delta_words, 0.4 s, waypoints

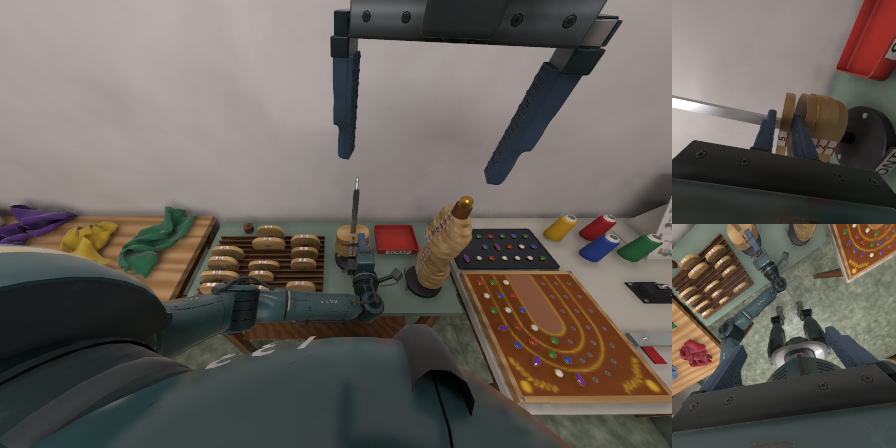R 67 92 170, 0 100 0, 95 0 -32, 110. L 77 532 441, -1 0 100, 1 100 0, 22. Base. Head 18 46. Camera 1432, 0 72 69, 100 0 0

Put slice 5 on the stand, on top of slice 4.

R right 0 L left 1 up 2 near 22 tipaway 0 close 1 B500500500
